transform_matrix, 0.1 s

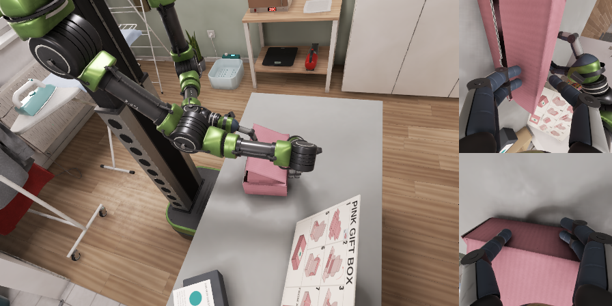R 596 -76 932, -15 19 -97, 27 -93 -23, 79, tips 0 -49 146, 12 47 147, -12 47 147. L 450 -97 1026, 66 -5 -75, 75 12 66, 44, tips 0 30 145, 12 -31 146, -12 -30 147. Base. Camera 710 -647 1769, -34 53 -78, 93 31 -19
right matrix: 0.950 0.270 -0.154 0.596 0.298 -0.935 0.195 -0.076 -0.092 -0.231 -0.969 0.932; gripper: 0.079; thumb: 0.000 -0.049 0.146; index: 0.012 0.047 0.147; middle: -0.012 0.047 0.147
left matrix: -0.057 0.745 0.664 0.450 0.991 0.121 -0.051 -0.097 -0.118 0.656 -0.746 1.026; gripper: 0.044; thumb: 0.000 0.030 0.145; index: 0.012 -0.031 0.146; middle: -0.012 -0.030 0.147
base: 0.000 0.000 0.000

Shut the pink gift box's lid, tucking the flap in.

right matrix: 0.949 0.273 -0.156 0.595 0.300 -0.934 0.194 -0.076 -0.092 -0.231 -0.968 0.932; gripper: 0.080; index: 0.012 0.047 0.146
left matrix: -0.077 0.704 0.706 0.448 0.994 0.111 -0.003 -0.097 -0.080 0.701 -0.709 1.007; gripper: 0.040; thumb: 0.000 0.027 0.145; index: 0.012 -0.030 0.146; middle: -0.012 -0.028 0.147
